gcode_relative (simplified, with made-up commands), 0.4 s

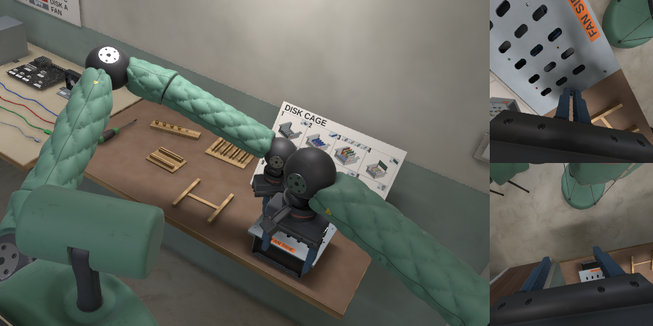R 361 -214 342, 0 0 -100, -4 100 0, 80. L 690 -16 94, 1 0 -100, -70 71 0, 8. Base. Camera -243 -410 1034, 70 37 -61, 55 -82 13

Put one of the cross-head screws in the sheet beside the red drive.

T2 G91 G1 X0.6 Y0.0 Z-2.5 A0.0 B0.0 C0.0 S0.0
